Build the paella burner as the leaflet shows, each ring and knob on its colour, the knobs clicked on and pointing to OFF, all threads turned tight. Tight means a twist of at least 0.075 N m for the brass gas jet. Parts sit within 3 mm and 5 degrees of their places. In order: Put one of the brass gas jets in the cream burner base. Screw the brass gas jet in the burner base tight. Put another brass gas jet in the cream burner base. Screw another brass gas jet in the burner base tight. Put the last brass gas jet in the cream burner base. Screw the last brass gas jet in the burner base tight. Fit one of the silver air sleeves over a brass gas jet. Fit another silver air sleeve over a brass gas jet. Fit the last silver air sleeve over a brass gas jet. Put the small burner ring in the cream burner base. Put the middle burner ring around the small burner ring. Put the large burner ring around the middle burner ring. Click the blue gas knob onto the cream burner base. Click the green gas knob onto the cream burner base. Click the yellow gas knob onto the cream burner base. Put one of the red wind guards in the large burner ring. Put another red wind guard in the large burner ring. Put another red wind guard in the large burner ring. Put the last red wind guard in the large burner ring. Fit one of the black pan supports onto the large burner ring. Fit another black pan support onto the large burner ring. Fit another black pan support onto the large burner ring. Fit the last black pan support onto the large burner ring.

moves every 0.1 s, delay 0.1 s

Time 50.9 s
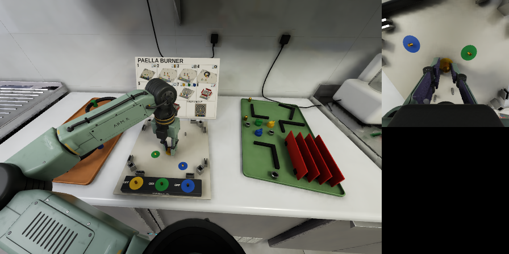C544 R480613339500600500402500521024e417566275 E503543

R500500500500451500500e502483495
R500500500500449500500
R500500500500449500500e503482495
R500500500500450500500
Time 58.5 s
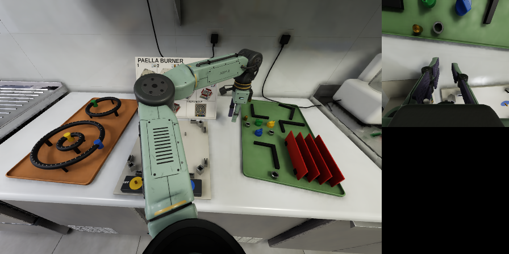C544 R556605380499600498494498400028e483550329 E503543

R541503523502467500500e552507507
R529503517501477499500e537506503
R517502511501486499500
R507500505
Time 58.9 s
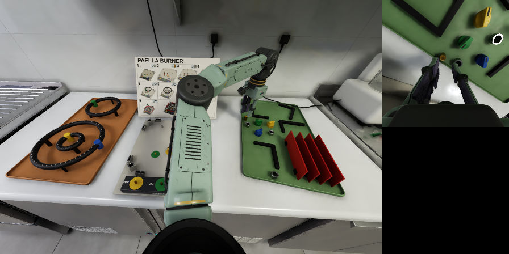C544 R573607390500600499539499408028e504553332 E503543

R502500501501498500500
hold
hold
hold
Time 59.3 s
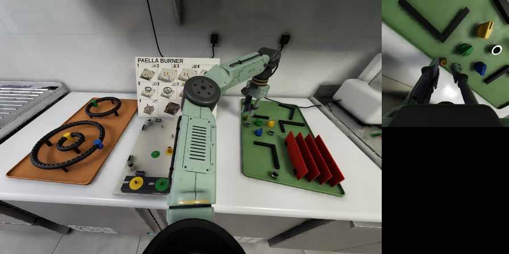C544 R575607391500600500545500411028e507553332 E503543

hold
hold
R499505501
R498510502
R498514503
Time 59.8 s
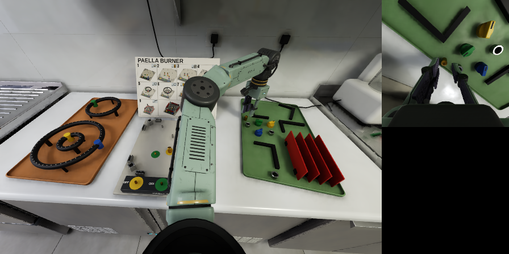C544 R575608391500600500545500411028e507553332 E503543

R499515502
R499512501
R500507500
hold
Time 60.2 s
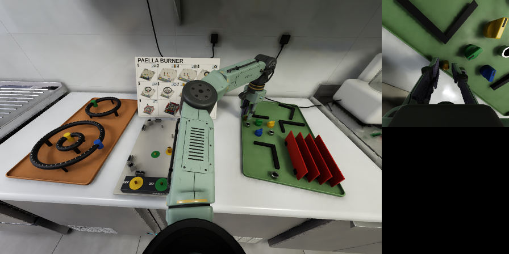C544 R574613392500600500545500411028e506556333 E503543

hold
R500500500500500500472
hold
hold
hold
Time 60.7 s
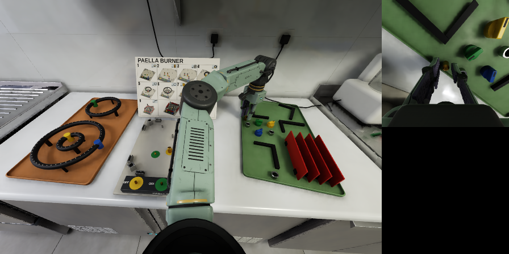C544 R574614392500600500545500411024e506557333 E503543

hold
hold
hold
hold
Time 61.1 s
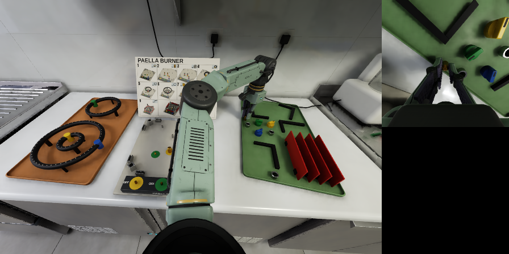C544 R574614392500600500545500411014e506557333 E503543

hold
hold
R500494500
R499488500
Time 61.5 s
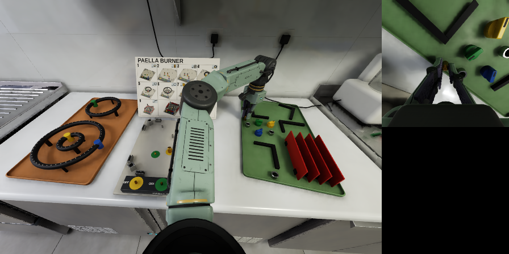C544 R574614392500600500545500411013e506557333 E503543

R496480498500497500500
R492474495500493500500e493483495
R481475490500484500500e479479493
R469482484500475500500e463481492
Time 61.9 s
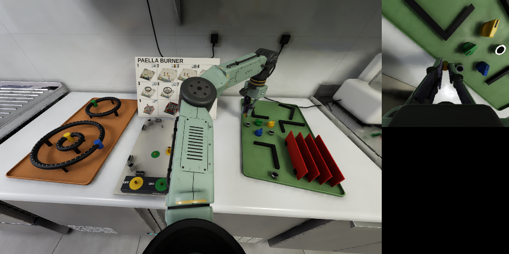C544 R572606391500600500549500413013e504552331 E503543

R459491479499466500500e449491492
R453497475499460500500e442502492
R450499474499458500500e441502487
R448500473499456500500e443504483
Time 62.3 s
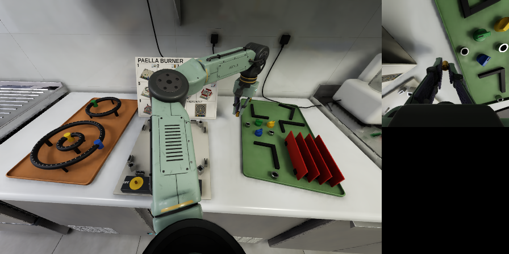C544 R556601383500600501583500445013e484548328 E503543

R448500472499456500500e446501478
R448501472498456500500e449503476
R449500473498456500500e451504473
R449500473499456500500
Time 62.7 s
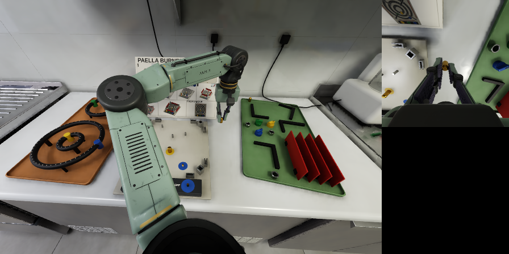C544 R534601371500600501600500506013e460548319 E503543

R449500473499457500500e458498465
R448500472499456500500e458505463
R449500473499456500500
R449500473499456500500
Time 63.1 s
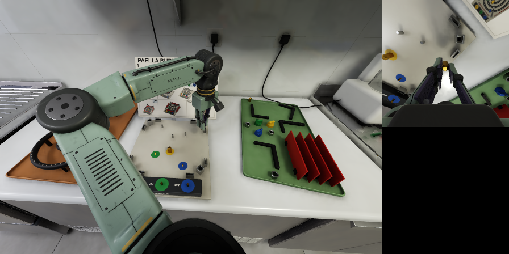C544 R512601360500600501576499565013e440549304 E503543

R450500473499457500500
R449501473499457500500e471507455
R449502474499457500500
R448504473499456500500
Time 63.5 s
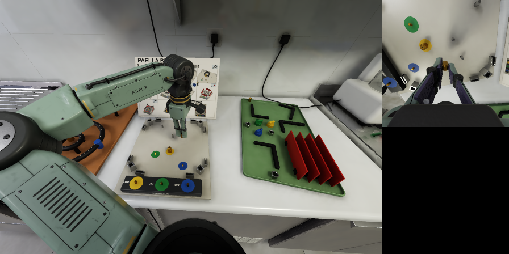C544 R490601348500600501522499598013e426549285 E503543

R454503475499460501500
R461503479499467501500
R471503485500476501500
R482502491500485500500
